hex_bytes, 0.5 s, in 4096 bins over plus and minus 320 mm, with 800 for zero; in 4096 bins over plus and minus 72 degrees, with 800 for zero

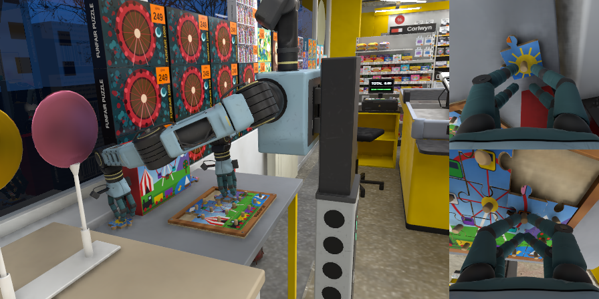R -4 473 1186, 14 99 -3, 20 0 98, 7, tips 19 -11 130, 19 12 130, -19 5 131, -19 -6 130. L -370 487 1061, 10 99 10, -70 0 71, 18, tips 18 17 131, 19 -16 131, -19 -17 131, -19 17 131. Base. Camera 518, -1 25 97, 100 5 0

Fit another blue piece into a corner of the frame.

8057FD82D800800800FFF8008008008008008008008008008008008008017FE802800800800F758007EB80080081D8018008288008007D4800800800800
